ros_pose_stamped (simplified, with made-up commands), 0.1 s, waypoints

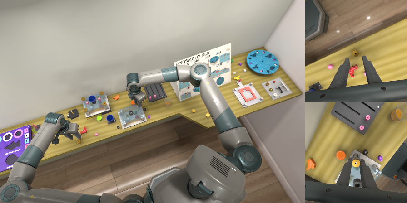R 633 31 936, 0 0 -100, -94 -34 0, 23. L 580 453 931, 0 0 -100, 35 94 0, 38. Base. Camera 61 143 2041, 44 -16 -88, -40 -92 -3
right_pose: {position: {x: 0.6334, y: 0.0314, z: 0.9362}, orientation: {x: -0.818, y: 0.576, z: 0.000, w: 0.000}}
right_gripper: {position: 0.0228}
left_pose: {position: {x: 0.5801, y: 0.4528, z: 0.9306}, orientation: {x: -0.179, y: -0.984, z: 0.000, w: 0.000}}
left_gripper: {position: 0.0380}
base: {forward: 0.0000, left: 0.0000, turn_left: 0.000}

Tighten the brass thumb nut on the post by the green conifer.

right_pose: {position: {x: 0.6336, y: 0.0312, z: 0.9364}, orientation: {x: -0.575, y: 0.818, z: 0.000, w: 0.000}}
right_gripper: {position: 0.0004}
left_pose: {position: {x: 0.5802, y: 0.4535, z: 0.9303}, orientation: {x: -0.184, y: -0.983, z: -0.001, w: 0.000}}
base: {forward: 0.0003, left: 0.0004, turn_left: -0.001}
